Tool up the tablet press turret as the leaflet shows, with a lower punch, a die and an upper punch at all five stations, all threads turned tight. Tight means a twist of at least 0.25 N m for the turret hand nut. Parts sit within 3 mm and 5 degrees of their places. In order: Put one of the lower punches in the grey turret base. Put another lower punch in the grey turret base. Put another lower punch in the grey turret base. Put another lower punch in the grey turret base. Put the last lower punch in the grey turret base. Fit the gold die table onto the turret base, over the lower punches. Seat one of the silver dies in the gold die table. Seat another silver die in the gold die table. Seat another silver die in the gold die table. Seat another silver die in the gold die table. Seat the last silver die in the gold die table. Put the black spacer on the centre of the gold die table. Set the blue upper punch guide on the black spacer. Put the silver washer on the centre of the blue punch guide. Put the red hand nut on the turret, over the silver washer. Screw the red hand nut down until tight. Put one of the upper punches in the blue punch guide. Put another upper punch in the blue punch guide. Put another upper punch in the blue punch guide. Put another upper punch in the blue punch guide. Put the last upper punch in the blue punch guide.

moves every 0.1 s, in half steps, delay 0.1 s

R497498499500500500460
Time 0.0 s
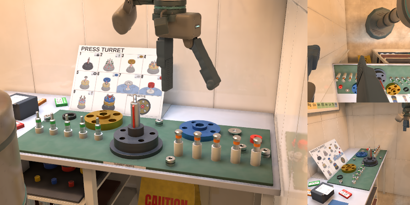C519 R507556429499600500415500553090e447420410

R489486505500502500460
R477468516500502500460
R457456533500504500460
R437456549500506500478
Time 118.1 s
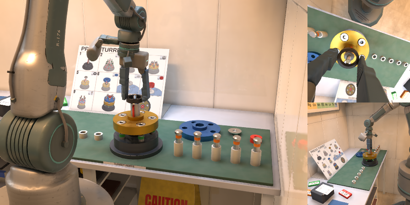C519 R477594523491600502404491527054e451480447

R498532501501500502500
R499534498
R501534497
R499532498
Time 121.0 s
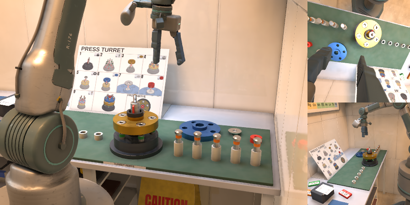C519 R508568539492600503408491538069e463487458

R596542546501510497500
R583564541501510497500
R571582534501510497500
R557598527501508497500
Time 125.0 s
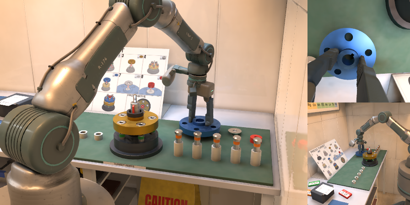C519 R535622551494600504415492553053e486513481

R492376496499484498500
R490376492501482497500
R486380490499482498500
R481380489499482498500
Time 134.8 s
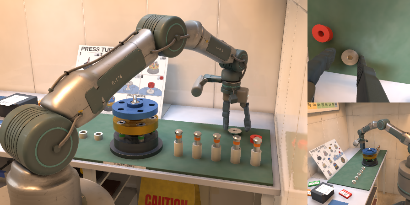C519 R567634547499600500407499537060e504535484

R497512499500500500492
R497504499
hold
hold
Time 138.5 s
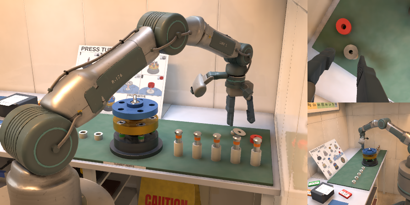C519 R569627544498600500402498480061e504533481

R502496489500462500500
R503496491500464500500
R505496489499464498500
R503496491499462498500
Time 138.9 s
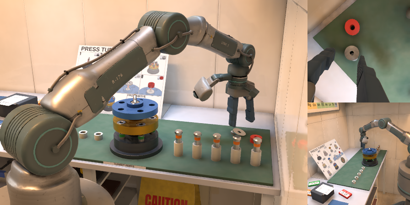C519 R571627542498600499411498455061e505532481

R502496489498462501500
R503496491498462501500
R503498491500464500500
R503498491500464500500
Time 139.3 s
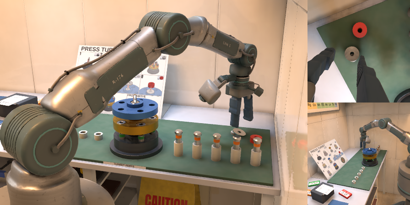C519 R572627540497600498426497433061e506533480

R504496488500464500500
R505496489499462498500
R502498489499462498500
R502498489499462498500
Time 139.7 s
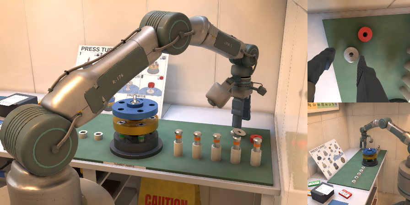C519 R573627538498600497446497416061e506532479

R503496491500468500500
R501496494500482500500
hold
hold
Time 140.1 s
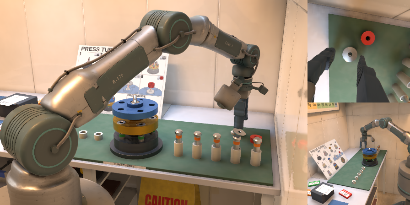C519 R574627537498600497460497409061e506532479

R497496499
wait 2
R497498499
R498510501
R498526504
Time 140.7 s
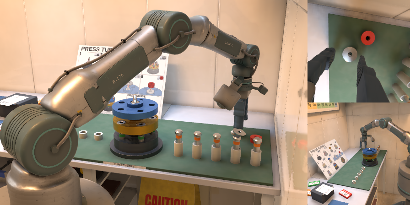C519 R574627537498600497459497409061e506532479

R497534502
R498532501
R499522498
R499516498499500498492
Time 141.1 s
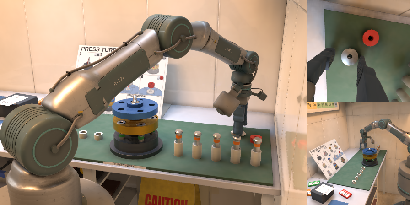C519 R574634538498600497459497409061e507536480

R497508499
hold
R497498499
R497498499502500499487
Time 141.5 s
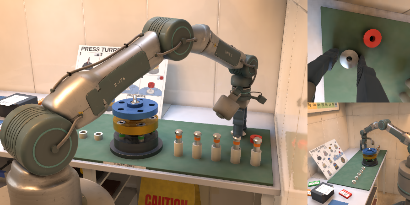C519 R574636538499600496459496409053e507536481

hold
hold
R498496497
hold
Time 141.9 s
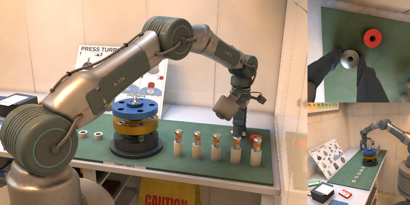C519 R574636538499600497459497409046e507536480

R497496499500500500490
R497496499
hold
hold
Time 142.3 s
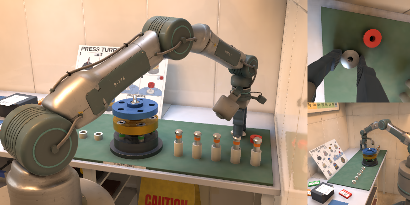C519 R574636537499600497459497409046e507536480

hold
R497486499
R497462499
R496430498
R493402497498498497500
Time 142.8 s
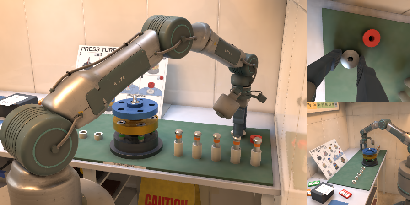C519 R574631537499600497459497409046e506533479

R488388496497494495500
R479382494497494492500
R470384491497494492500
R459386489497494492500
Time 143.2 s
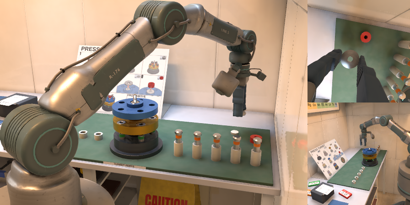C519 R571610537503600496462497408046e499520476

R445392486497492492500
R430402482497494492500
R415416477497494492500
R403436474496494493500
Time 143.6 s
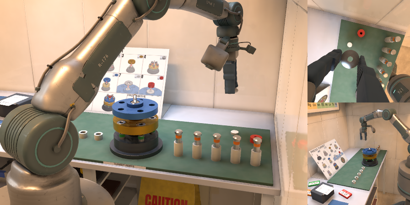C519 R560589534509599495466498406046e486503469

R395454472496494493500
R389472471497494495500
R385484471498494494500
R385492471498494494500
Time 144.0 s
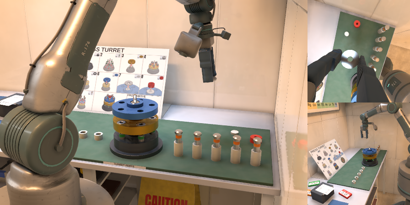C519 R539581529515599493470498405046e470490460

R383496470498494494500
R383498470497492495500
R383500470497494495500
R386502470498494494500
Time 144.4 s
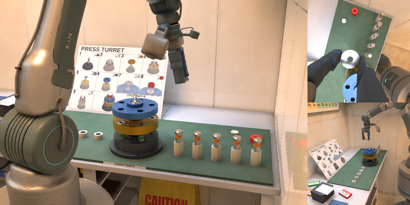C519 R515581523521598493475498403046e456482450

R389506471498494494500
R397508472498494494500
R410512476498496497500
R427518481499496498500
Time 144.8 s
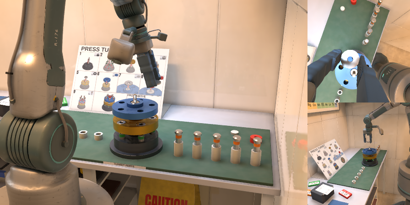C519 R494582518527596493479499402046e446479441

R445522486499496498500
R466524492
R481518493499498498500
R493510497
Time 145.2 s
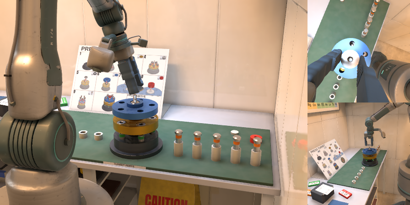C519 R484587516528596492481498402046e444478441

hold
hold
hold
hold
R501498497
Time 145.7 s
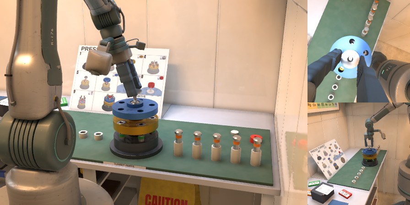C519 R483588516529595492481498402046e444478441

R501502497
R501506497502500499500
R501510497
R501510497
R499510498
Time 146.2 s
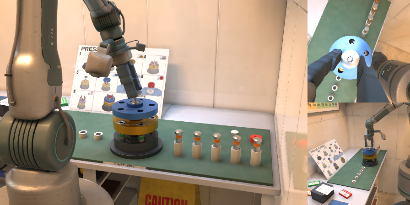C519 R483590516529595493481498402046e444479441

R499510498
R499510498
R501510497
R501508497
